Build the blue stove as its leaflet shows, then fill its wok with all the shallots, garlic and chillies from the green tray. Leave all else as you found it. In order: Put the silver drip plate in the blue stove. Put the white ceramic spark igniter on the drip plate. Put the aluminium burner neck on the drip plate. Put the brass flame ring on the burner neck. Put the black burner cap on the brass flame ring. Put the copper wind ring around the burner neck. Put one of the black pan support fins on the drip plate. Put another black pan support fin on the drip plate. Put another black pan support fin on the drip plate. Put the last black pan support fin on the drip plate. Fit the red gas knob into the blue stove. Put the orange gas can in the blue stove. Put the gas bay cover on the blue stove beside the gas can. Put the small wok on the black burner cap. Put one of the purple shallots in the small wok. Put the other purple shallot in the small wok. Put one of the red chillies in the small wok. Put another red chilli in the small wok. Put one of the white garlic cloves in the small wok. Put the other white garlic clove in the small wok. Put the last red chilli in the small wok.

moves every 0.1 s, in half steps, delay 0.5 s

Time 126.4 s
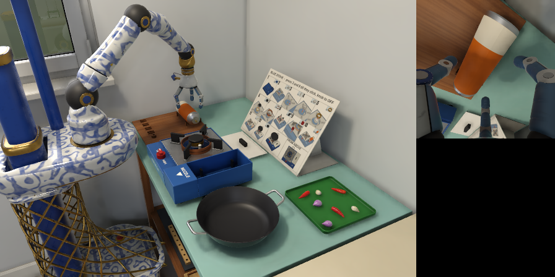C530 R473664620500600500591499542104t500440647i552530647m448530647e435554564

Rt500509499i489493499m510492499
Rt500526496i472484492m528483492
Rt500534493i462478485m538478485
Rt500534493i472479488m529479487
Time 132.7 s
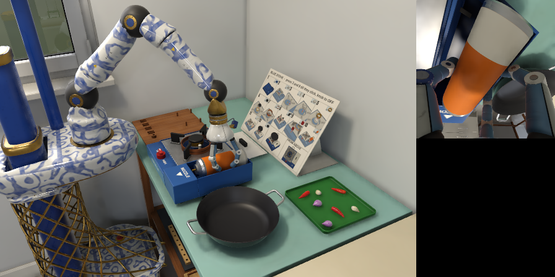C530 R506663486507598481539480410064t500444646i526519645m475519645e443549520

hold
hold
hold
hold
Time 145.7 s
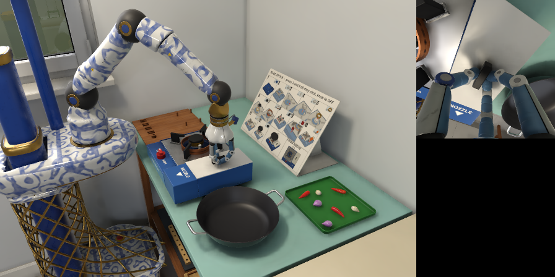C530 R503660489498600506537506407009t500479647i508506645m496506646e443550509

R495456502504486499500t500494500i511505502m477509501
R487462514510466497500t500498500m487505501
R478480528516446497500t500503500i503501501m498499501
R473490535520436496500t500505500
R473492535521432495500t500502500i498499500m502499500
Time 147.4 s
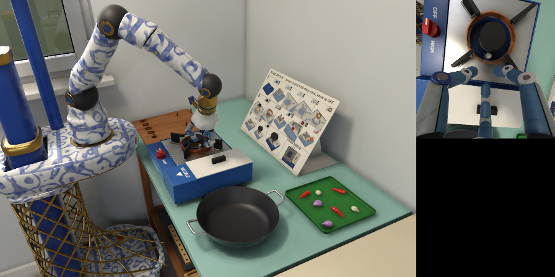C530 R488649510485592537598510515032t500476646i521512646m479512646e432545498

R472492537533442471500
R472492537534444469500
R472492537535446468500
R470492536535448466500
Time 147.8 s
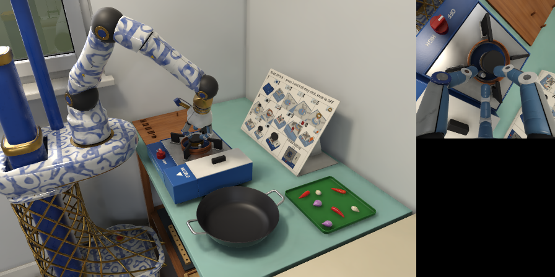C530 R483647518481586547582488556033t500476646i521512646m479512647e429545493

R472492537536450464500
R472492537536450464500
R473494535536452464500
R476494532533456467500
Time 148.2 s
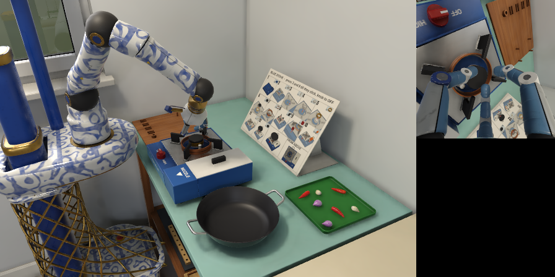C530 R477646526477579557547457577033t500476646i521512646m479512647e427547487

R481494525526464475500
R488496517516476484500
R495498509509488493500
hold
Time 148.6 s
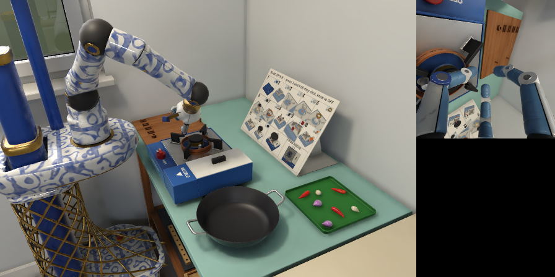C530 R471644534473570567503432573033t500476646i521512646m479512647e424550479

R500500500
hold
hold
hold
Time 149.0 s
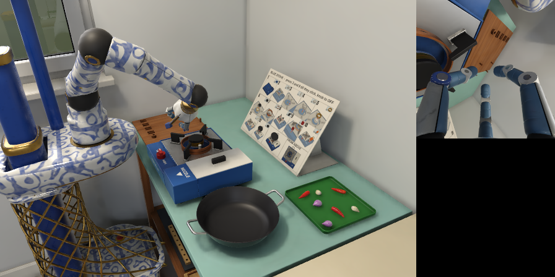C530 R467643539469563571476423559033t500476646i521512646m479512647e424555474

B500499500
B500496500
B500491500
B500486500
B500482500
B500477500
B500472500
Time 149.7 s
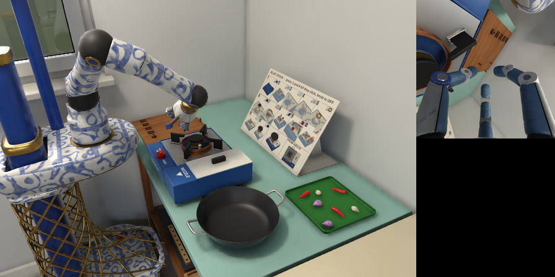C530 R467643539468563571475422558033t500476646i521512646m479512647e425556472

B500468500
B500464500
B500461500
B500457500
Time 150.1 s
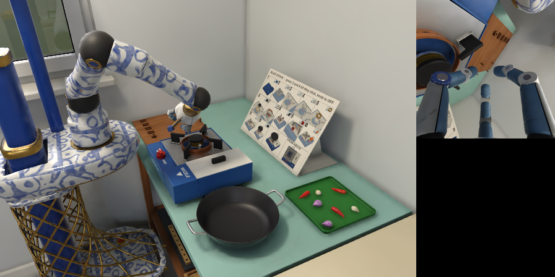C530 R470643533468563571475422558033t500476646i521512646m479512647e427556468

B500454500
B500450500
B500448499
B501446499
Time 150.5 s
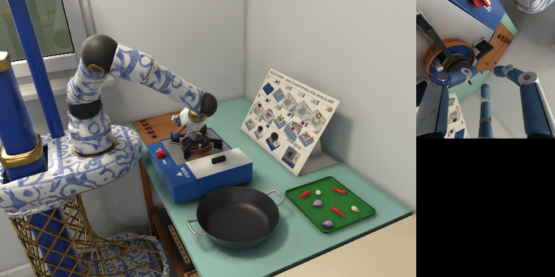C530 R475643521468563571475422558033t500476646i521512646m479512647e432556456

B501444500
B500443500
B500442500
B500441500
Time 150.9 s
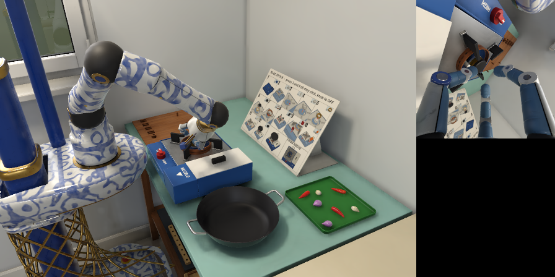C530 R483643502468563571475422558033t500476646i521512646m479512647e439556439

B500441500
B500442500
B500441500
B500443499
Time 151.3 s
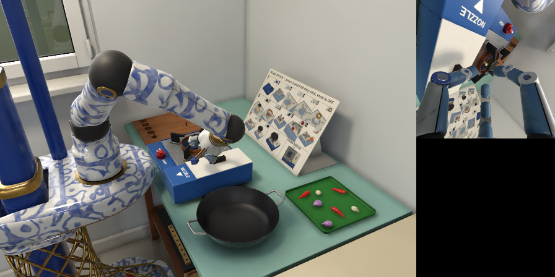C530 R492643481469563571475422558033t500476646i521512646m479512647e448556417

B500445499
B500446500
B500449500
B500451500
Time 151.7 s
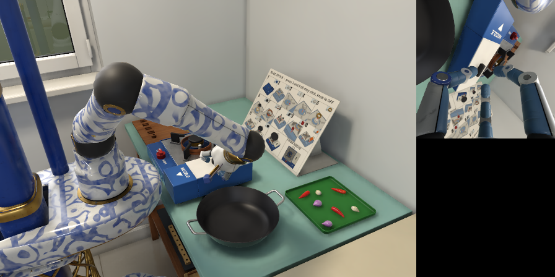C530 R502643458469563571475422558033t500476646i521512646m479512647e458556395

B500455500
B500457500
B500461500
B501464500
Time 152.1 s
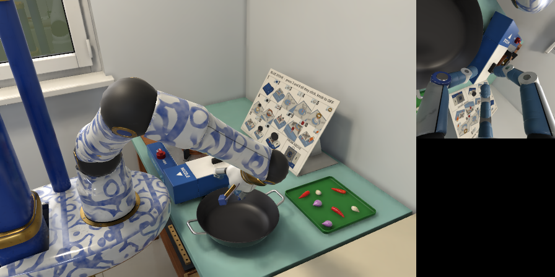C530 R511643437469563571475422558033t500476646i521512646m479512647e467556373

B501469500
B500473500
B500478500
B500482500
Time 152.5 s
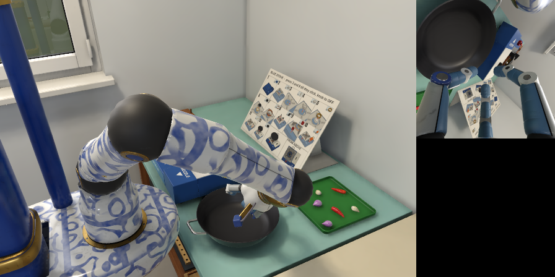C530 R518643419469563571475422558033t500476646i521512646m479512647e474556355

B500487500
B500492500
hold
hold
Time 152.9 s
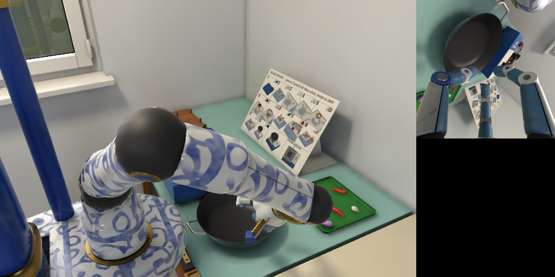C530 R523643408469563571475422558033t500476646i521512646m479512647e480556343

hold
hold
R503524503
R506550506
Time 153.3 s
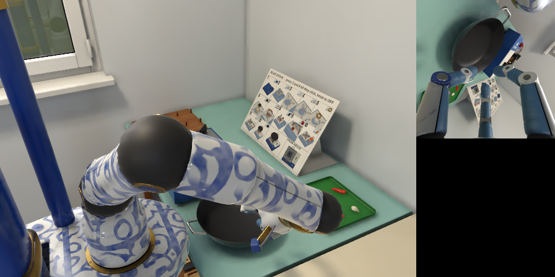C530 R525643403469563571475422558033t500476646i521512646m479512647e482556337

R511576510
R513586513499500497500
R511576512
R506552506
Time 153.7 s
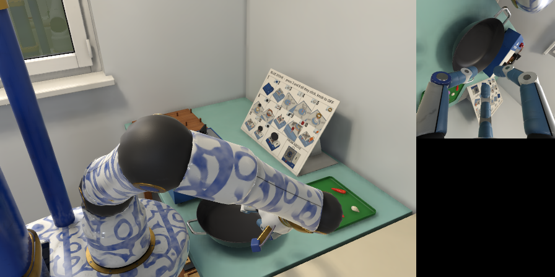C530 R525643404469563571475422558033t500476646i521512646m479512647e482556337

R503528503
hold
hold
hold
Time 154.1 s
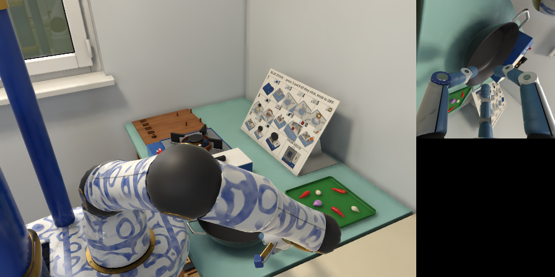C530 R527661406468563571475422558033t500476646i521512646m479512647e492568335

hold
R499510504
R497522508500498500500
R495534513
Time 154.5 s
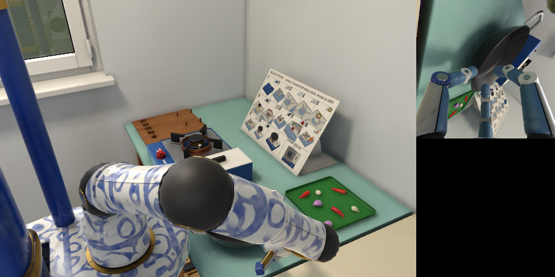C530 R528664407469563571475423558033t500476646i521512646m479512647e494570335

R492538516
R492536518
R493530514t500502500i498499500m502499500
R494524511t500504500i496498500m504498500
R495516509t500505500m504498500
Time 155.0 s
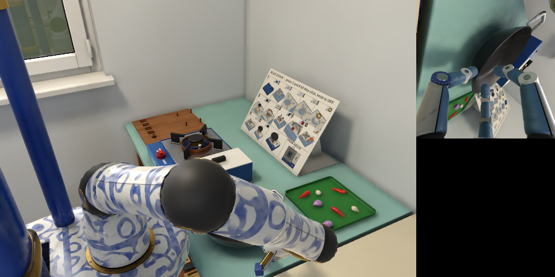C530 R528667407469564571474423558033t500476646i521512646m479512647e495572335

R498510506t500504500i496498500m504497500
R499508504t500504500i496498500m504497500
R499508504t500504500i496497500m504497500
R499508502t500504500i496497500m505496500
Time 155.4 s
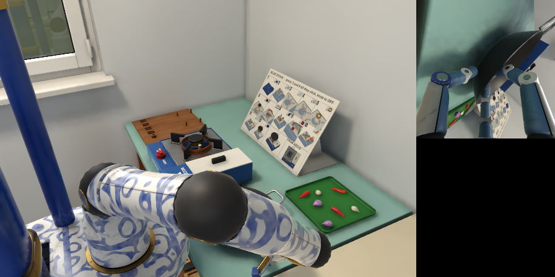C530 R526674411468563571474423558032t500476646i521512646m479512647e498577335

R499506502t500504500i496496500m505496499
R500506500t500504500i496496500m505495499
R500504500t500499500i495495499m505495499
Ri495495499
